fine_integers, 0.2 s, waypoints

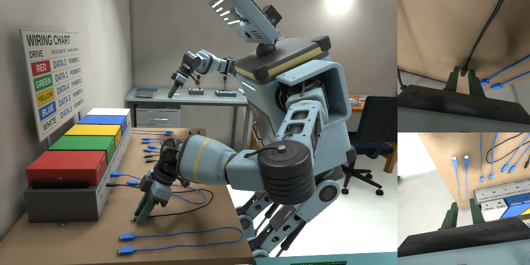R 454 -386 1012, 51 0 -86, -1 100 0, 28. L 537 330 815, 48 13 -87, -26 96 0, 23. Base. Camera 458 948 1288, -11 -93 -34, -99 10 5
45411,-38624,101157,-84,26109,29,2819,53669,33009,81541,-3462,25965,960,2323,0,0,0

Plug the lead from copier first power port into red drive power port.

45416,-38623,101150,-83,26111,30,2819,53670,33009,81442,-3466,25973,960,23,8,-1,-1
